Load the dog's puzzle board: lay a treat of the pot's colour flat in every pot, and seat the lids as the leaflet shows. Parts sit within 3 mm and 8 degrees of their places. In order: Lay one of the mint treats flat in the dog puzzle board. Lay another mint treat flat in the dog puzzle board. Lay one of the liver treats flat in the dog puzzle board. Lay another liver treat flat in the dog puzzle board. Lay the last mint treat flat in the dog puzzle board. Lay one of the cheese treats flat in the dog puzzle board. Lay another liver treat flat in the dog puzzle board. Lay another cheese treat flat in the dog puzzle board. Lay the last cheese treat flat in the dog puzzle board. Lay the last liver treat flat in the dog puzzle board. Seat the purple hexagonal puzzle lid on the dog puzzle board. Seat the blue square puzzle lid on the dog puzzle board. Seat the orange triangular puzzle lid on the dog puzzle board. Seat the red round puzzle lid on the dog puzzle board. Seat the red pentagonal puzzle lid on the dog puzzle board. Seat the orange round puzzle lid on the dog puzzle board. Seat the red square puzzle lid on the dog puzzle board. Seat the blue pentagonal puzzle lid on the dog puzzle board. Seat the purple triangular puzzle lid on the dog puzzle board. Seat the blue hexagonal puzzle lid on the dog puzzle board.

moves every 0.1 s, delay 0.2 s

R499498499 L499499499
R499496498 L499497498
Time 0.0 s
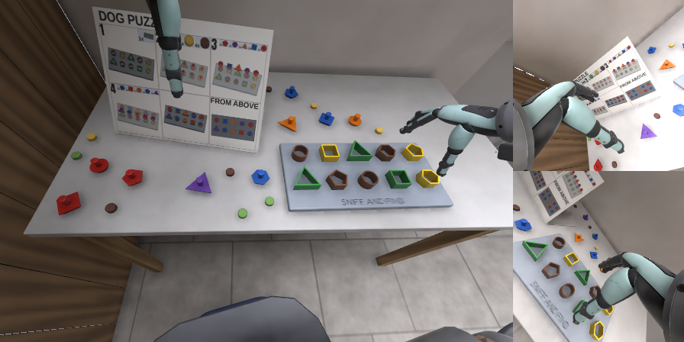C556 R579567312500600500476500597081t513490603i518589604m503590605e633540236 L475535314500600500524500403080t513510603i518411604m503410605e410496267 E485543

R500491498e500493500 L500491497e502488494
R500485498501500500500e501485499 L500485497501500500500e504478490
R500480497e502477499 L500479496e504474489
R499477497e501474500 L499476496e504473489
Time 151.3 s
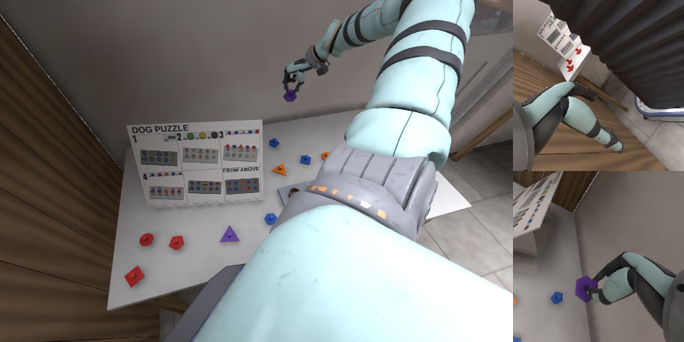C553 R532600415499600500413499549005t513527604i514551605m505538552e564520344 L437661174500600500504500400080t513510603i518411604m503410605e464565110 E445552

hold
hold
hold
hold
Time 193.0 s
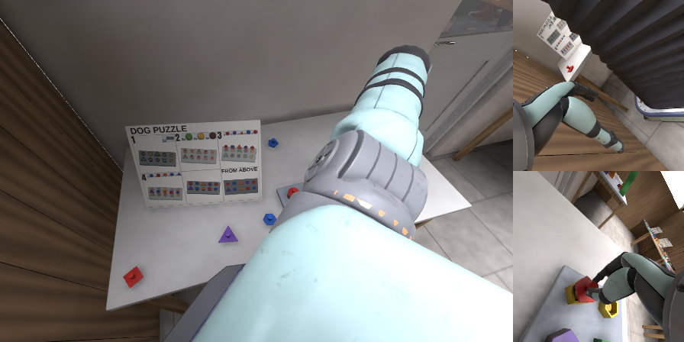C553 R618654375500600500600500500005t513527604i513551605m506537553e568547348 L437662174500600500504500400080t513510603i518411604m503410605e464565110 E445552

hold
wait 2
R497498500
hold
hold
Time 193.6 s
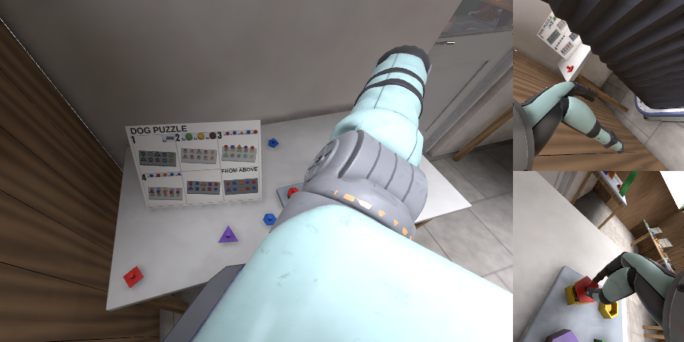C553 R618654375500600500600500500005t513527604i513551605m506537553e567547348 L437662174500600500504500400080t513510603i518411604m503410605e464565110 E445552

hold
R499500500
R499501500
R499503500500501500500
R499505500
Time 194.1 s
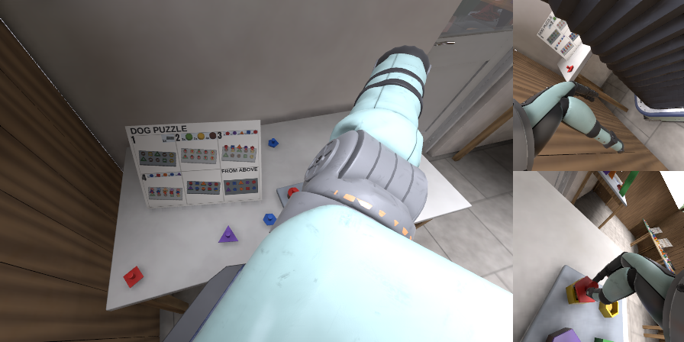C553 R617655375500600500600500500005t513527604i513551605m506537553e567548348 L437662174500600500504500400080t513510603i518411604m503410605e464565110 E445552

R499506500
R499504500
R498501500
hold
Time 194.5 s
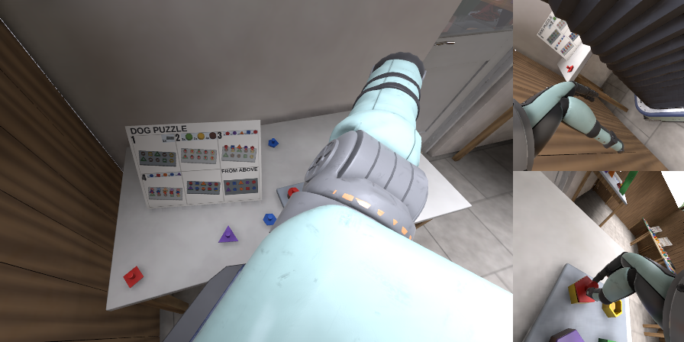C553 R617658375500600500600500499005t513527604i513551605m506537553e567551348 L437662174500600500504500400080t513510603i518411604m503410605e464565110 E445552

R499499500
hold
Rt501511497i502489497
Rt501504499i501496499
R499498500t500499500i500501500
Rt500499500i500501500
Rt500498500i500502500
Rt500498500i500502500
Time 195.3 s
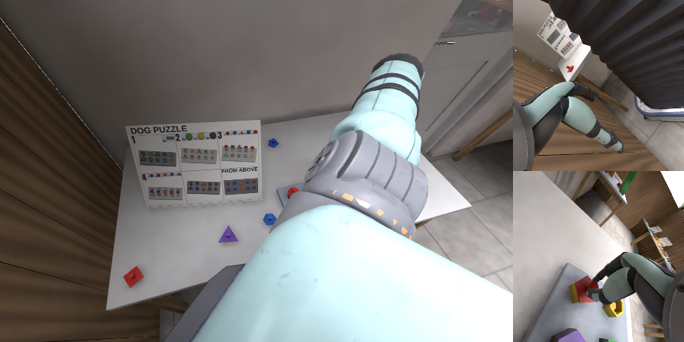C553 R617658375500600500600500499008t513525604i513553606m506537553e567551348 L437662174500600500504500400080t513510603i518411604m503410605e464565110 E445552

Rt500494500i499506500m500500501
R499497500t500490500i499511500m500500502
R499494500m500499507
R499485499m500499507
R497476501m500499506
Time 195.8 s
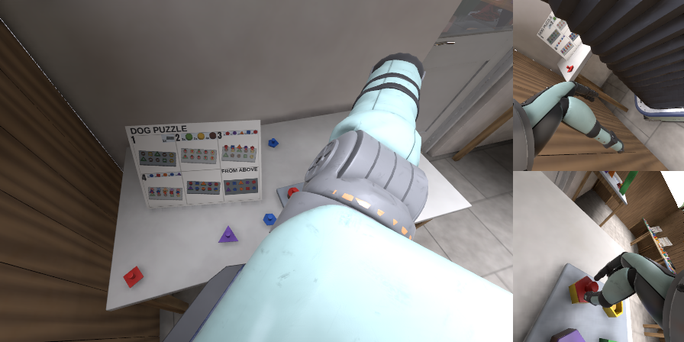C553 R617657375500600500600500499021t512516604i512562606m506537555e567550348 L437662174500600500504500400080t513510603i518411604m503410605e464565110 E445552

R486475509m500500504
R473479518500499500500
R464490524
R459502528500499500500
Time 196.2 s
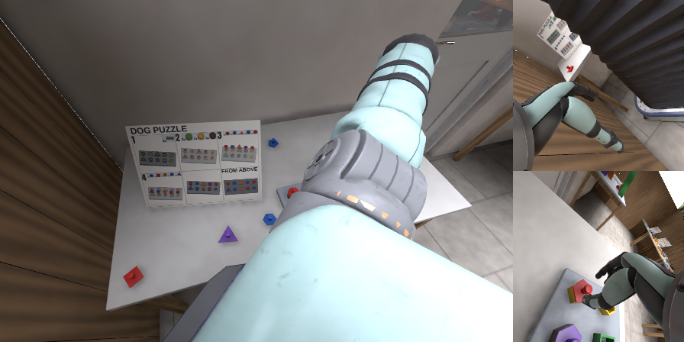C553 R612648379500600500600500500024t512514604i512564606m506536562e567540348 L437662174500600500504500400080t513510603i518411604m503410605e464565110 E445552

R458510530500498500500
R458514530
R459515529
R460515528
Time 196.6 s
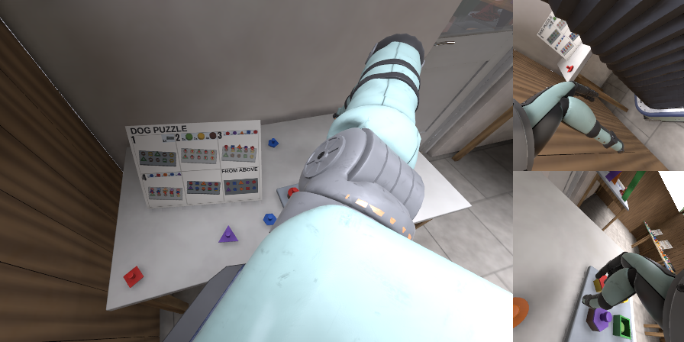C553 R594652392500600500600500502024t512514604i512564606m506536562e561546351 L437662174500600500504500400080t513510603i518411604m503410605e464565110 E445552

R465514525
R473512520
R486509510
R498506501
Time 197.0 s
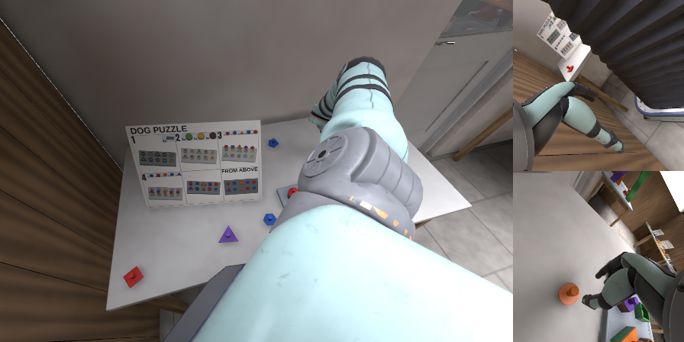C553 R580658403500600500600500502024t512514604i512564606m506536562e552558354 L437662174500600500504500400080t513510603i518411604m503410605e465565110 E445552

R502503498
hold
hold
hold
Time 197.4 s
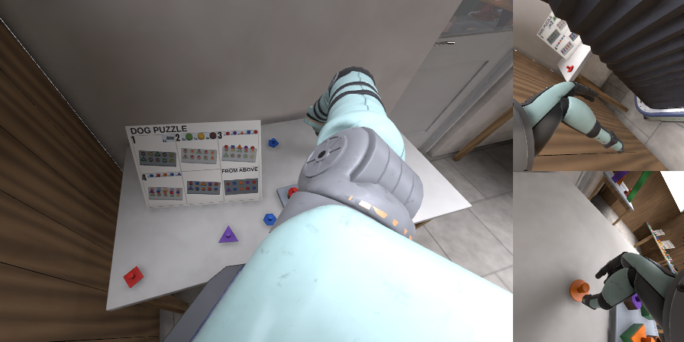C553 R579661403500600500600500502024t512514604i512564606m506536562e551561354 L437662174500600500504500400080t513510603i518411604m503410605e464565110 E445552

hold
R500508501t500506500i500493500
R501516502t500511500i501487500
R501514501t500512500i501486500
R500508500t500511500i500492499
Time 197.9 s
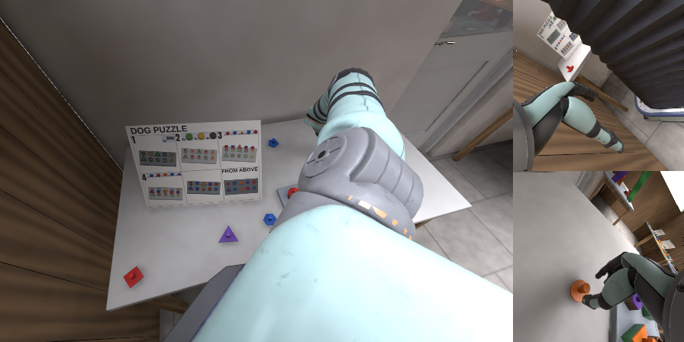C553 R579663404500600500600500502020t512517604i512561606m506536562e550566353 L437662174500600500504500400080t513510603i518411604m503410605e464565110 E445552

R499504499t500503500i500496499
Rt501503499i501493498m500500499
R499500500t501508497i502487496m500500497
Rt502513495i503484494
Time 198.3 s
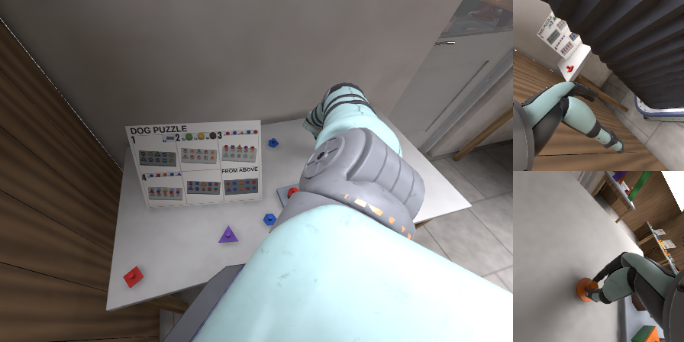C553 R580667404500600500600500502006t512525605i513552606m506536562e549569353 L437662174500600500504500400080t513510603i518411604m503410605e464565110 E445552

Rt501512496i502489496m500500497
Rt501513496i502488496m500500497
R499497500500501500500t501514496
R500486500500505500500i502487495m500500497
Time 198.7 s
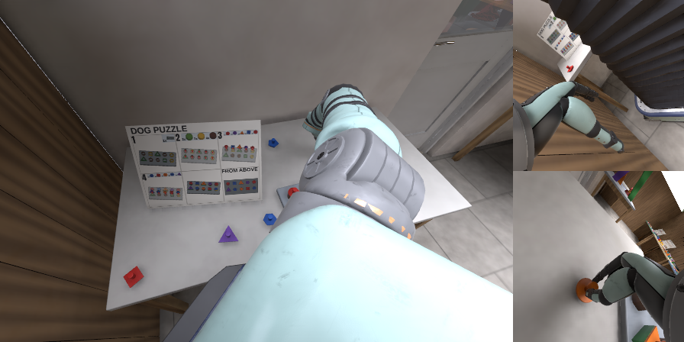C553 R580667404500600500600500502005t513525604i514549605m506537559e549569353 L437662174500600500504500400080t513510603i518411604m503410605e464565110 E445552

R500474498500510500500t501511497i501489496
R502469488500512500500t501509497i501491496m500500497
R503469476499512500500t502511497i502489496
R504471465499512500500t502513496i502488496m500500498e515457500
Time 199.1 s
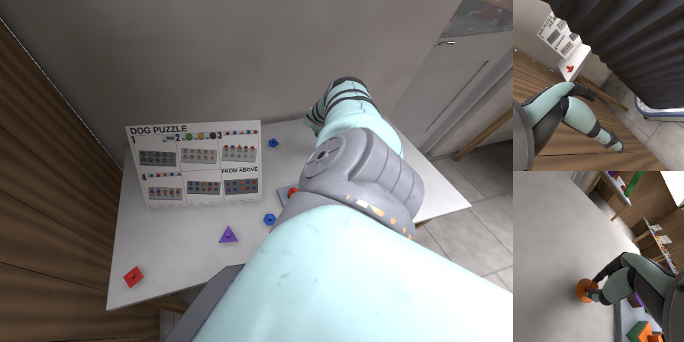C553 R580660403500600501600500492005t512525604i513549605m506537556e552560354 L437662174500600500504500400080t513510603i518411604m503410605e464565110 E445552

R505475459499512500500t502514496i502487496m500501498
R505480455499512500500t501515495i502486495
R504483454499512500500
R504487454499512500500
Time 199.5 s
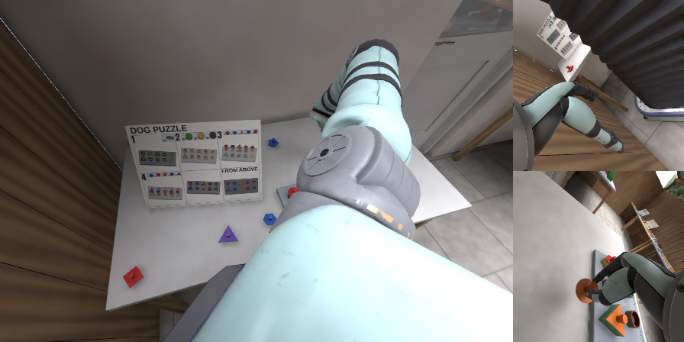C553 R582649388500600501597500475006t513525604i513549605m506537553e559542352 L437661174500600500504500400080t513510603i518411604m503410605e464565110 E445552

R503491453499512500500
R502495452499511500500
R502500452499511500500
R502505453499512500500
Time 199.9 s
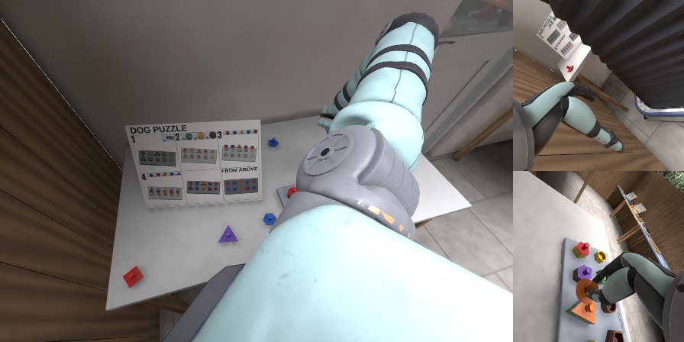C553 R583645367500600501591500458005t512525604i513549605m506538553e566533348 L437661174500600500504500400080t513510603i518411604m503410605e464565110 E445552

R501510455499512500500
R500514462499512500500
R500515472499512500500
R500512485499507500500
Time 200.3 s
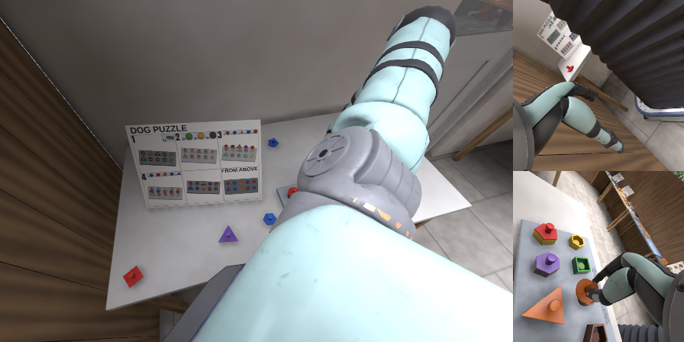C553 R584648348500600501582500443005t512525604i513549605m506538553e567534347 L437662174500600500504500400080t513510603i518411604m503410605e464565110 E445552

R500508495
R499504499t502510498i502490497
R499500500t502506499i501494498
Rm500500501
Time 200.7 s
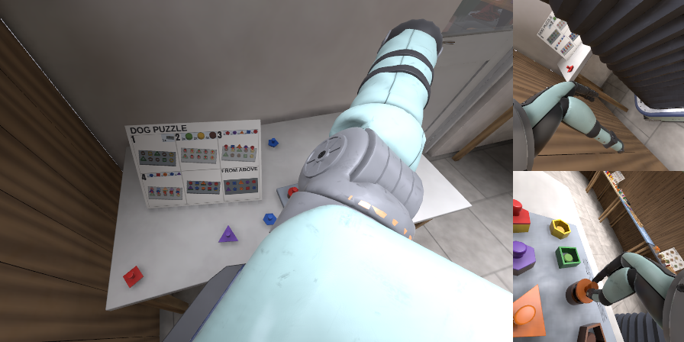C553 R584654342500600500577500437006t512525604i513549605m506538553e566538348 L437661174500600500504500400080t513510603i518411604m503410605e464565110 E445552

hold
hold
R500500500
R501503500
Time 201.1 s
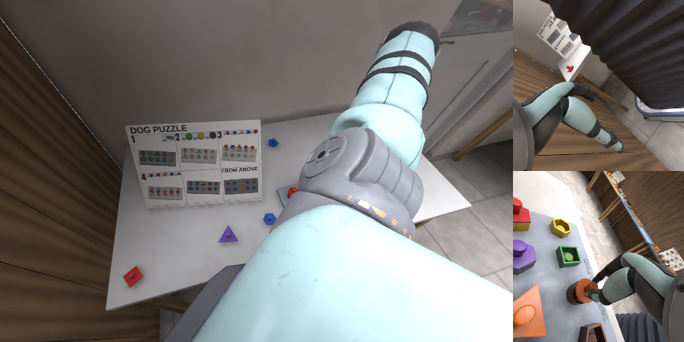C553 R584654342500600500577500437007t513524604i513550605m506538553e566538349 L437661174500600500504500400080t513510603i518411604m503410605e464565110 E445552

R500505500
R499505500
R499505500
R500504500
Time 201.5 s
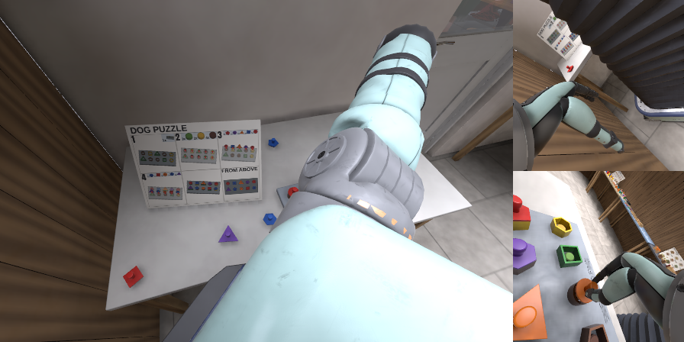C553 R584656342500600500577500437007t513524604i513550605m506538553e565541349 L437661174500600500504500400080t513510603i518411604m503410605e464565110 E445552

R500502500
hold
Rt501509498i501493498
Rt501511497i501491497
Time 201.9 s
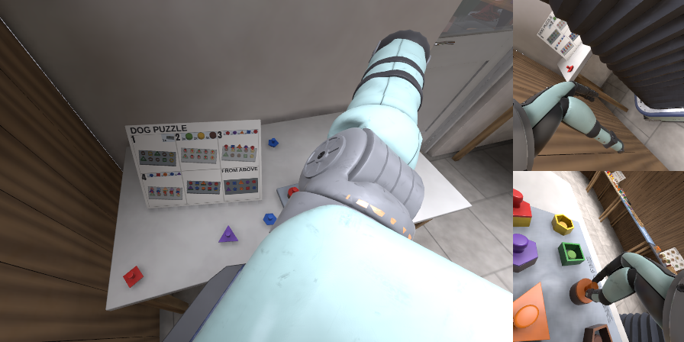C553 R585658342500600500577500437007t513524605i513549605m506538553e565542350 L437662174500600500504500400080t513510603i518411604m503410605e465565110 E445552

Rt501509498i501493498
R499499500t500503499i500498499
Rt500499500i500501500
Rt500498500i500501500
Rt500498500i500502500
R499498500t500497500i499503500
Rt500495500i499507500m500500501
R499497500t500490500i500512500m500498503
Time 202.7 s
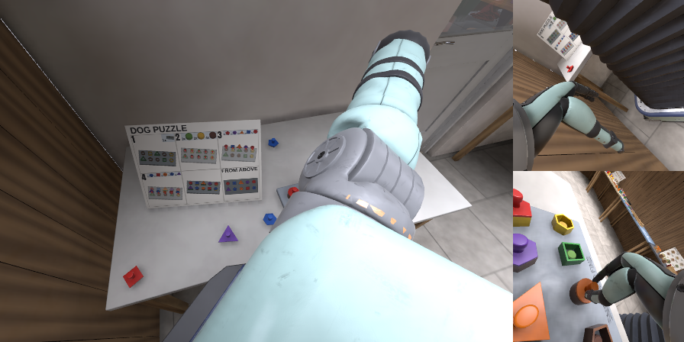C553 R584658342500600500577500437011t513522605i513552605m506538554e565542350 L437661174500600500504500400080t513510603i518411604m503410605e464565110 E445552

R500495500500501500500t500493500i500511500m500499503
R499486500500505500500t500496500m500499506
R496477499500509500500m499500505
R484474494500510500500m499500505
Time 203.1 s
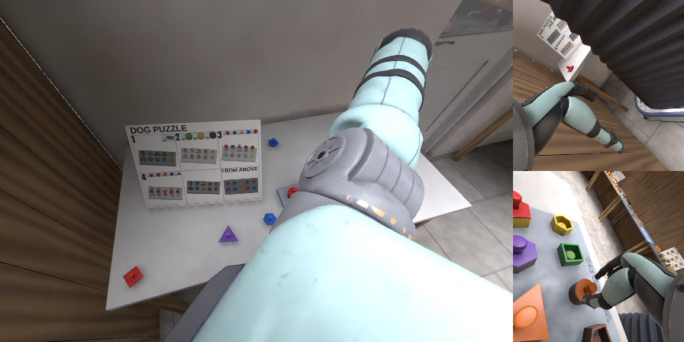C553 R584655342500600500575500434024t512514605i513564605m506536557e566539349 L437661174500600500504500400080t513510603i518411604m503410605e464565110 E445552

R470476488500511500500
R458485483500511500500
R452493481500511500500
R449498480499511500500
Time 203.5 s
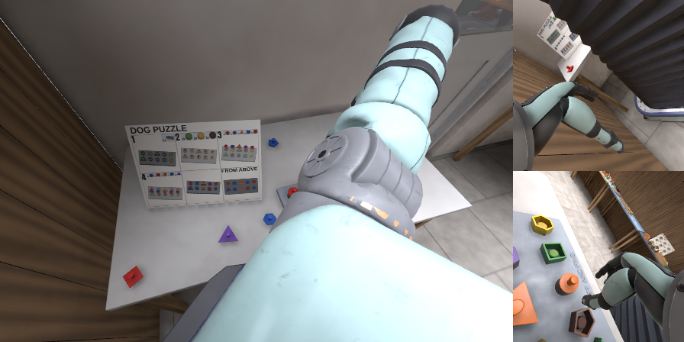C553 R573646338500600501564500423024t512514605i513565605m505536562e567532346 L437662174500600500504500400080t513510603i518411604m503410605e464565110 E445552

R448501481499511501500
R448503481499511501500
R448504481500511501500e481517512
R449504482500511500500e478516513
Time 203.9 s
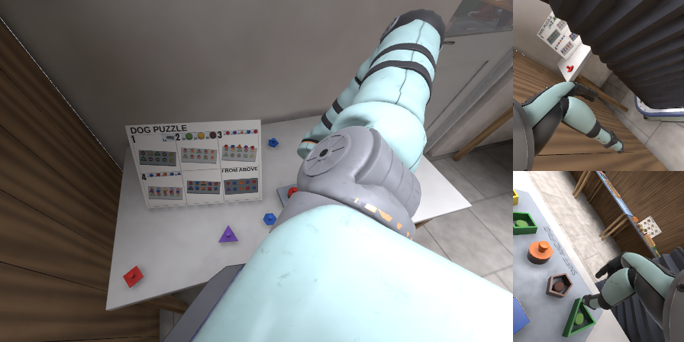C553 R551646329500600500550500414024t512514605i513565605m505536562e563536350 L437661174500600500504500400080t513510603i518411604m503410605e464565110 E445552

R449504482499511500500
R449505482499511501500
R448506482500511501500
R449506483500511501500
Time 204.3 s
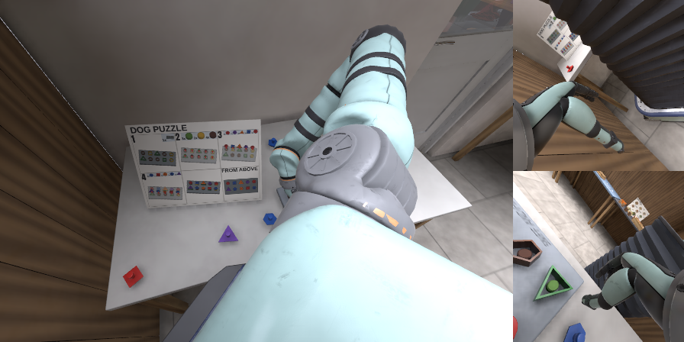C553 R529649322500600500535500406024t512514605i513565605m505536562e554544355 L437661174500600500504500400080t513510603i518411604m503410605e465565110 E445552

R449505483500511501500
R448505483500511500500
R448505483500511501500
R449505483500511501500
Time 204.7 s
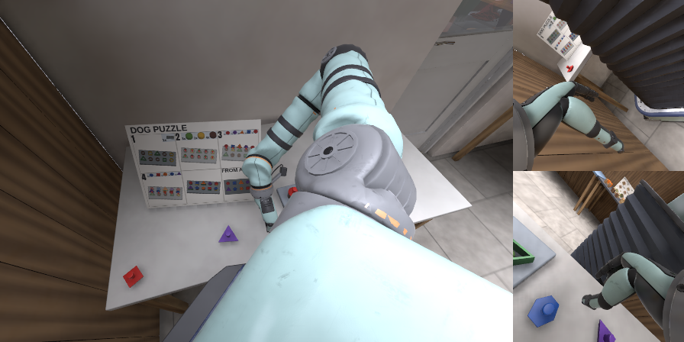C553 R506651314501600500520500402024t512514605i513565605m505536562e541554358 L437661174500600500504500400080t513510603i518411604m503410605e465565110 E445552

R449505483499511501500e466520499
R448505484500511501500
R448505484500511501500
R448504484500511501500
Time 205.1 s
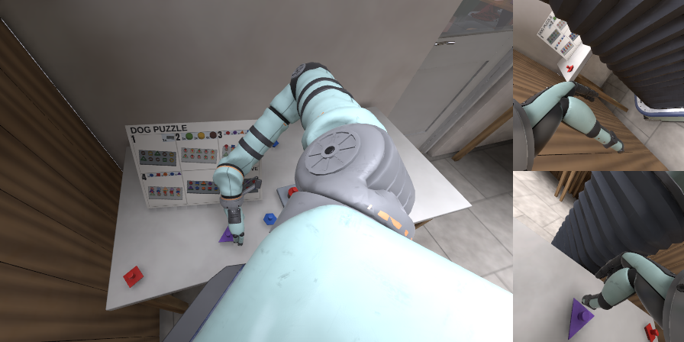C553 R484654307501600500503500400024t512514605i513565605m505536562e527563358 L437662174500600500504500400080t513510603i518411604m503410605e465565110 E445552

R448504484500511501500
R449504484500511501500
R449503484500511501500
R449502484501511501500
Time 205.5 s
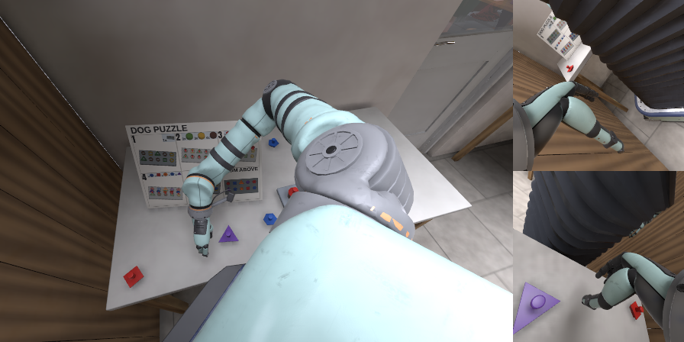C553 R461657300501600500487500401024t512514605i513565605m505536562e512571354 L437662174500600500504500400080t513510603i518411604m503410605e465565110 E445552

R448501483501511502500
R448501483500511502500
R449501483500511501500
R450500483501511501500
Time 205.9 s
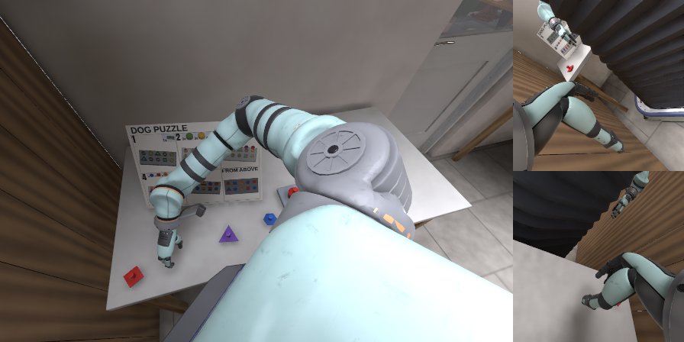C553 R439658293501600500471500404024t512514605i513565605m505536562e497576347 L437662174500600500504500400080t513510603i518411604m503410605e465565110 E445552

R451499483501511501500
R456500485500511501500
R465501488500511502500
R479503492
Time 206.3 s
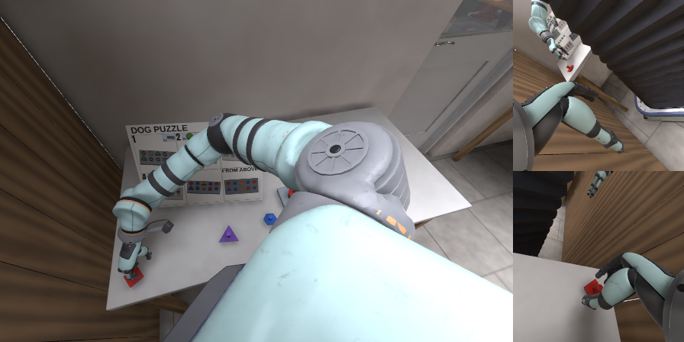C553 R418658286502600500456500410024t512514605i513565605m505536562e483580336 L437662174500600500504500400080t513510603i518411604m503410605e465565110 E445552

R491505496
R498504499500501501500
hold
R501499501
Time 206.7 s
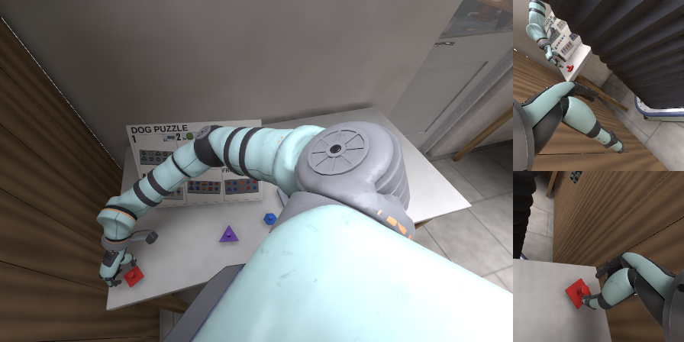C553 R412660284500600500451500413024t512514605i513565605m505536562e479582331 L437662174500600500504500400080t513510603i518411604m503410605e465565110 E445552

hold
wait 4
R502499501
hold
hold
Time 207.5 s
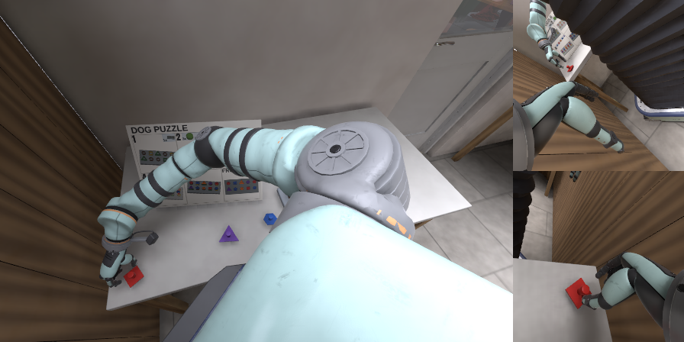C553 R412660284500600500451500413024t512514605i513565605m505536562e480582331 L437662174500600500504500400080t513510603i518411604m503410605e465565110 E445552

hold
R501508502t500506500i500494500
R502516502t500512500i500489500
R502514500501500500500t500512500i500488500
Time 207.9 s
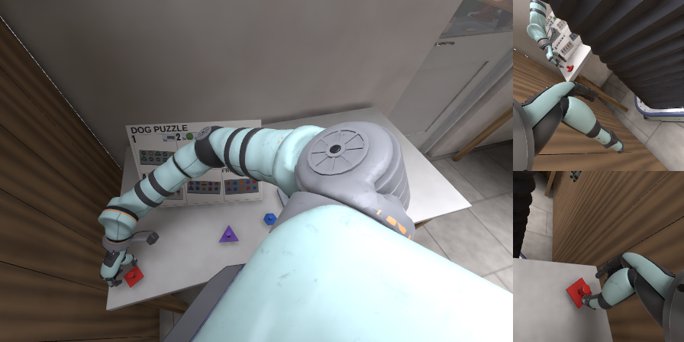C553 R412662284500600500451500413023t513515605i513564605m505536562e480583330 L437662174500600500504500400080t513510603i518411604m503410605e465565110 E445552

R501508500t500512500i501488500
Rt500502499i500496499
R501500501t501507498i501492498m500500499
R501500501t501512495i502488495m500500497
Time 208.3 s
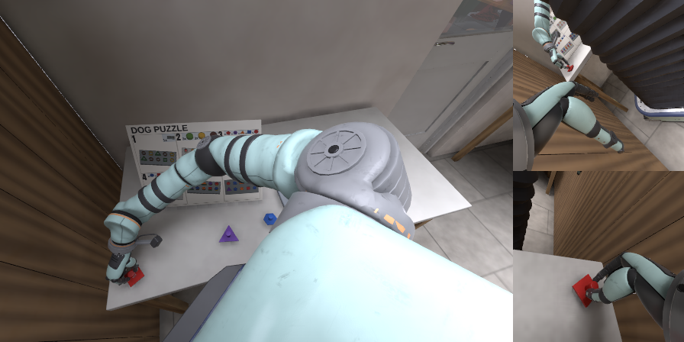C553 R412666284500600500451501413006t513526605i513552606m505536562e480586328 L437662174500600500504500400080t513510603i518411604m503410605e465565110 E445552

Rt501515495i502486495
Rm500500497
Rm500500497
R501497500t502514496
R501486501500499500500m500500497
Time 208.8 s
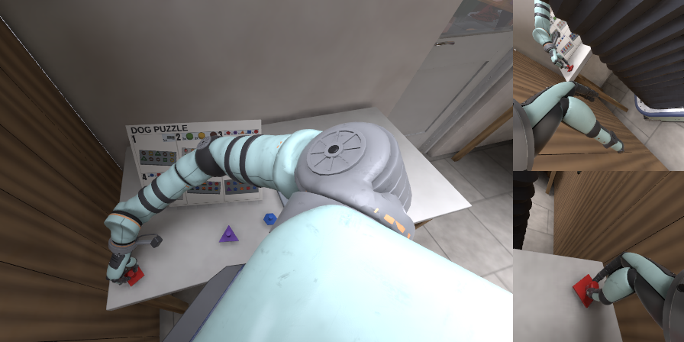C553 R412667284500600501451501413004t512527604i513551605m505537558e480586328 L437662174500600500504500400080t513510603i518411604m503410605e465565110 E445552

R504476503500497500500
R518478512500497500500
R533485522499498500500m500500498
R543490527499498500500
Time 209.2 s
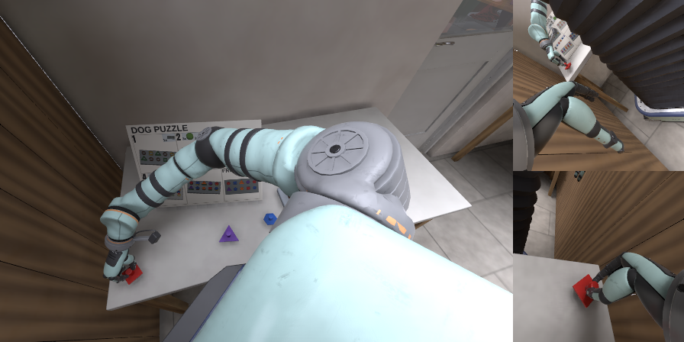C553 R415660287500600501453501412004t513527604i513551605m505537556e482581335 L437662174500600500504500400080t513510603i518411604m503410605e465565111 E445552

R547493529
R547495529m500501498
R547495528
R548494528
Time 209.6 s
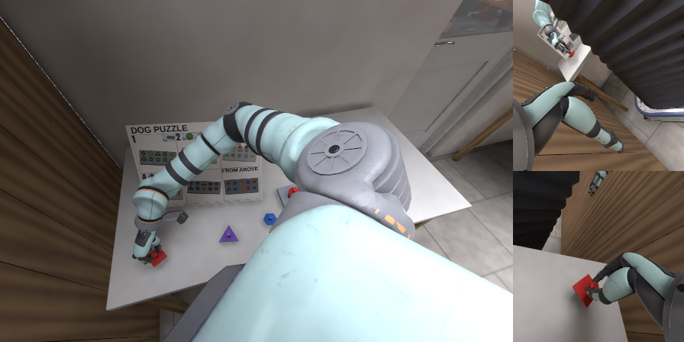C553 R434656298499600501455500411004t513527604i513551605m505537554e498575348 L437662174500600500504500400080t513510603i518411604m503410605e465565110 E445552

R548494527500501499500
R549494527500502499500
R548494527499502499500
R548494526499502499500
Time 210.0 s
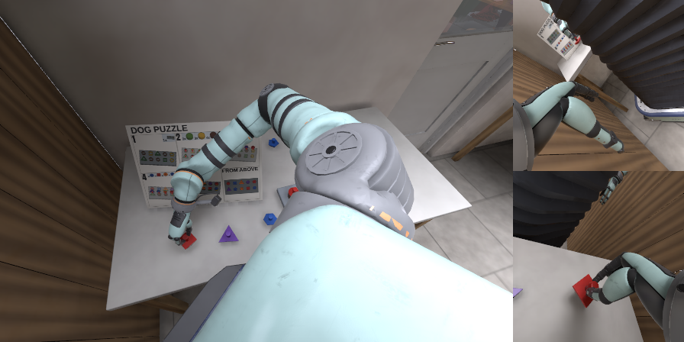C553 R455654310500600501453501412005t513527604i513551605m505538553e518569356 L437662174500600500504500400080t513510603i518411604m503410605e465565110 E445552

R549494525500503499500
R549493524500503500500
R549493524500503500500
R549494523500504499500
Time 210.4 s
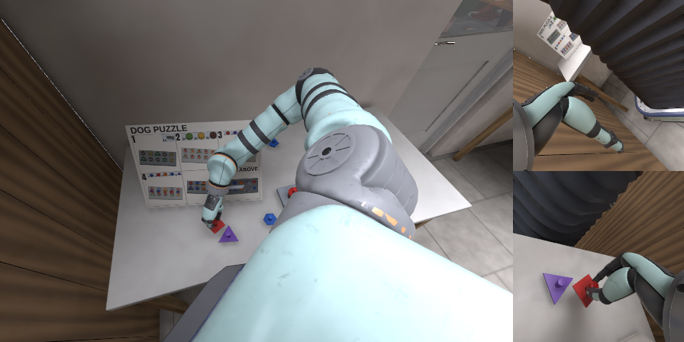C553 R476651321499600501450500414005t513527604i513551605m505538553e539561357 L437662174500600500504500400080t513510603i518411604m503410605e465565110 E445552

R549493522500504499500
R549493521499504500500
R549494521499505500500
R550494520500505499500
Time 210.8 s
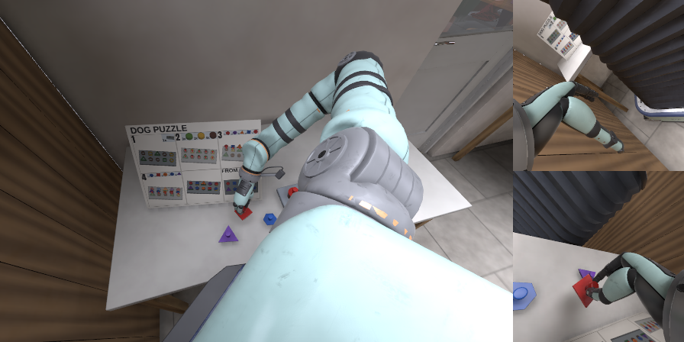C553 R498649330499600500444500417005t513527604i513551605m505538553e556551354 L437662174500600500504500400080t513510603i518411604m503410605e465565110 E445552

R550494519500505499500
R550494517500505500500
R551494516500505500500
R551494516500506499500
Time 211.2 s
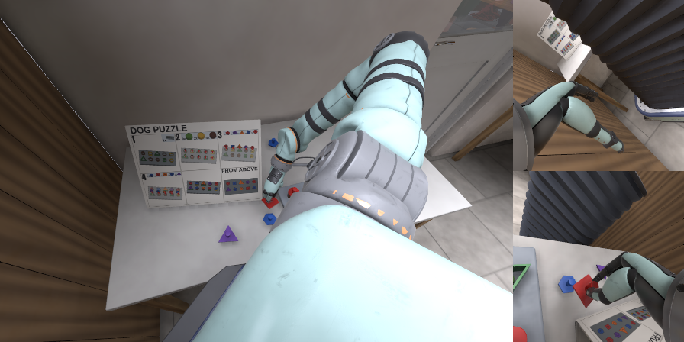C553 R520646338500600500438500422005t513527604i513551605m505538553e567540348 L437662174500600500504500400080t513510603i518411604m503410605e464565110 E445552

R551495515500506499500
R551495514500505500500
R552496512500505500500
R552497510500506500500
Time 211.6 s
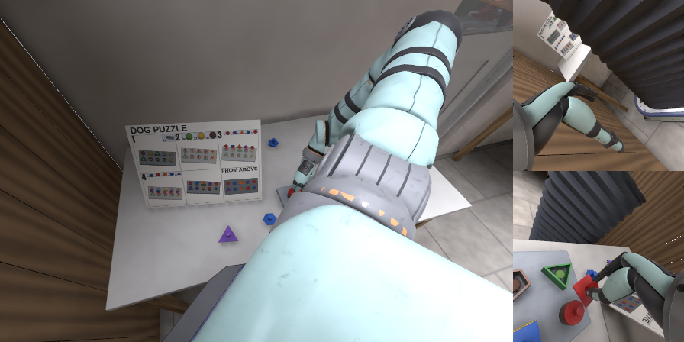C553 R543644345500600500431500428005t513527604i513551605m505538553e570532345 L437662174500600500504500400080t513510603i518411604m503410605e464565110 E445552

R552497509500506499500
R553498507500506499500
R553499506501506500500
R553500504501506500500
